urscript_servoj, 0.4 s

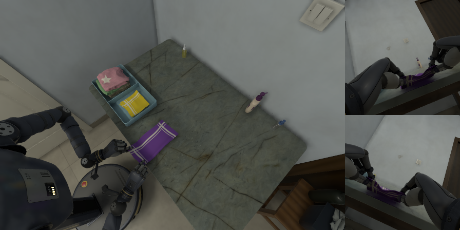R joints -22 30 -29 123 -101 -20 124, 421 -93 42, 76 41 -50, 53 4 85, 0, tips 15 38 125, 17 51 126, 6 44 66, -10 41 58, -21 41 53. L joints 29 35 -98 119 -74 -79 113, 405 12 42, 80 -36 -48, -53 -4 -85, 0, tips 15 -41 126, 17 -54 126, 6 -44 66, -9 -41 58, -21 -40 52. Torso joints 603. Base. Camera 473 -303 876, 26 36 -90, 79 -62 -2
servoj([-0.3805, 0.5206, -0.5105, 2.1414, -1.7662, -0.3416, 2.1677]) # right
rq_move(255) # right
set_thumb([0.015, 0.038, 0.125]) # right
set_index([0.017, 0.051, 0.126]) # right
set_middle([0.006, 0.044, 0.066]) # right
set_ring([-0.010, 0.041, 0.058]) # right
set_little([-0.021, 0.041, 0.053]) # right
servoj([0.5132, 0.6066, -1.7021, 2.0754, -1.2909, -1.3768, 1.9718]) # left
rq_move(255) # left
set_thumb([0.015, -0.041, 0.126]) # left
set_index([0.017, -0.054, 0.126]) # left
set_middle([0.006, -0.044, 0.066]) # left
set_ring([-0.009, -0.041, 0.058]) # left
set_little([-0.021, -0.040, 0.052]) # left
set_torso([0.603])
set_base([0.000, 0.000, 0.0000])

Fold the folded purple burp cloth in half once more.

servoj([-0.3067, 0.5682, -0.5308, 2.2522, -1.0636, -0.3866, 1.5529]) # right
rq_move(254) # right
set_thumb([0.017, 0.060, 0.117]) # right
set_index([0.020, 0.033, 0.118]) # right
set_middle([0.006, 0.045, 0.063]) # right
set_ring([-0.010, 0.041, 0.057]) # right
set_little([-0.021, 0.042, 0.051]) # right
servoj([0.5472, 0.6297, -1.6384, 2.1882, -1.0967, -1.3471, 1.8951]) # left
set_thumb([0.017, -0.063, 0.118]) # left
set_index([0.020, -0.031, 0.117]) # left
set_middle([0.006, -0.045, 0.063]) # left
set_ring([-0.010, -0.043, 0.056]) # left
set_little([-0.021, -0.041, 0.051]) # left
